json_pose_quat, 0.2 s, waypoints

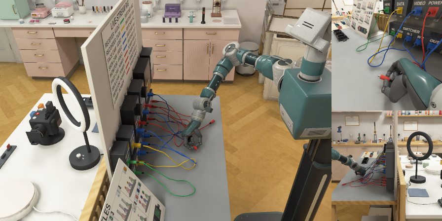R 440 -117 13, -22 54 -81, 93 37 -1, 0, tips 18 35 107, 18 56 109, 7 44 66, -10 40 59, -21 40 54. Base. Camera 577 899 972, 0 -81 -58, -100 3 -3
{"arm": {"position": [0.440, -0.117, 0.013], "rotation": [0.257, -0.533, -0.788, -0.168], "gripper": 0.000, "thumb": [0.018, 0.035, 0.107], "index": [0.018, 0.056, 0.109], "middle": [0.007, 0.044, 0.066], "ring": [-0.010, 0.040, 0.059], "little": [-0.021, 0.040, 0.054]}, "base": [0.000, 0.000, 0.000]}

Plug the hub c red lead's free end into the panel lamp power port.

{"arm": {"position": [0.441, -0.116, 0.028], "thumb": [0.019, 0.049, 0.099], "index": [0.021, 0.041, 0.100], "middle": [0.007, 0.044, 0.063], "ring": [-0.010, 0.041, 0.056], "little": [-0.021, 0.040, 0.052]}}
